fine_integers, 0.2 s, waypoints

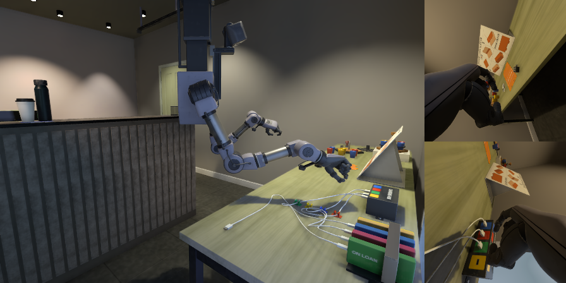R 670 -281 922, 57 -46 -69, 74 66 17, 15, tips 16 26 109, 23 67 110, 5 44 74, -11 40 66, -27 38 59. L 514 350 1030, 47 50 -73, -84 51 -18, 15, tips 15 -26 108, 23 -67 109, 5 -44 74, -11 -40 66, -27 -38 60. Base. Camera 131 -1193 1239, -5 99 -16, 100 5 0
66973,-28097,92178,10315,20967,-2226,1465,1576,2581,10867,2270,6697,10981,500,4396,7393,-1130,3995,6561,-2706,3764,5917,51394,34950,102984,-12477,20522,2627,1485,1530,-2558,10850,2274,-6721,10940,500,-4366,7380,-1129,-3986,6592,-2706,-3772,5958,0,0,0

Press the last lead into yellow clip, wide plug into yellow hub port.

62813,-29878,91978,11701,20310,-2874,1532,1579,2528,10870,2264,6733,10978,500,4397,7404,-1146,4004,6532,-2731,3758,5926,51354,34952,102973,-12476,20523,2631,1486,1520,-2559,10781,2256,-6728,10936,500,-4395,7380,-1139,-3984,6602,-2708,-3771,5967,15,-7,0
